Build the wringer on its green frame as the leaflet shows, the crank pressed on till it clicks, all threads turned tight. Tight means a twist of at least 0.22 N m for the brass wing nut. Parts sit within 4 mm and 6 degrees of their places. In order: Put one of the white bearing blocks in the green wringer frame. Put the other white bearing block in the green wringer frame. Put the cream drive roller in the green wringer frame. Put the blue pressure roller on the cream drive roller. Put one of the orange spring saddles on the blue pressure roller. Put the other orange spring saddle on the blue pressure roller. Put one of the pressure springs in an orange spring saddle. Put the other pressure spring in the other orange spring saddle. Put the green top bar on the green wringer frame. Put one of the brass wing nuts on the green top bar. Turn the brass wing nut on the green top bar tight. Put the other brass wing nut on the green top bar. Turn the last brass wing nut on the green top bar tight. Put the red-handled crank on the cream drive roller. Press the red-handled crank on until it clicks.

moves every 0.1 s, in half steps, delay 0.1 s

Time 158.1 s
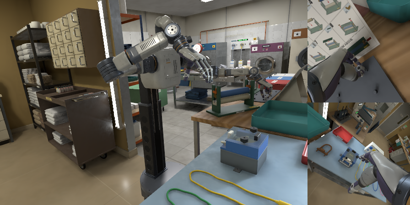C516 R542537445500600500574500432096t515488623i521606624m504606625r487607622l472604602e448521463 L716608608500600500429500571007t515468624i516435625m506456574r490460566l479461559e625557657

L500478500t501487496i502514496m500500497l501500497
L499472502t502486495i502514495m500500497r500500497l501500497
L499460502t501491498i501509498m500500497r500500497
L500456500t500499500i500499501m500500497l500500498
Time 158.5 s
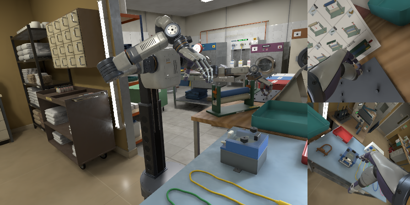C516 R542537445500600500574500432096t515488623i521606624m504606625r487607622l472604602e448521463 L716603608500600500429500571000t516458621i517446622m507456570r491460562l479461556e626556658

L500470500t500499500i500500501m500500497r499500497l500500498
Lt499503502i499497502m500500506r499500505l500500505
L500500500i499498502
Lt499501502i499499502l500500505
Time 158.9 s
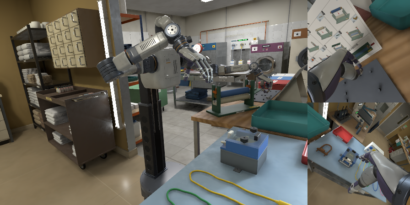C516 R542537445500600500574500432096t515488623i521606624m504606625r487607622l472604602e448521463 L716598608500600500429500571000t516460623i517443624m507457571r490460563l479461557e626554659

Lt500498501i500503501
Lt500496500i501505500
Lt500497500
Lt499506502i500493502m499500506
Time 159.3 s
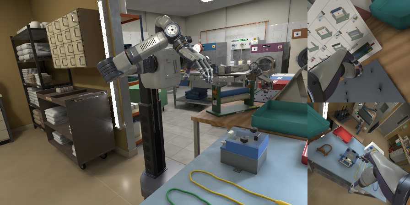C516 R542537445500600500574500432096t515488623i521606624m504606625r487607622l472604602e448521463 L716598608500600500429500571000t515459624i517446626m507456574r490460566l479461560e626554659

Lt500522503i500479503m498493527
Lt500542501i504458500m499467545
Lt501536500i505462498m500445542
Lt500531496i505475497m500451522
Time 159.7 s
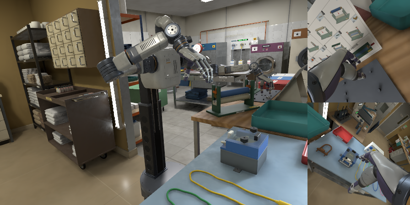C516 R542537445500600500574500432096t515488623i521606624m504606625r487607622l472604602e448521463 L716598608500600500429500571047t515488628i518415629m504439614r490460566l479461560e626554659

Lt500518496i504486497m502468505
Lm501486499
hold
hold
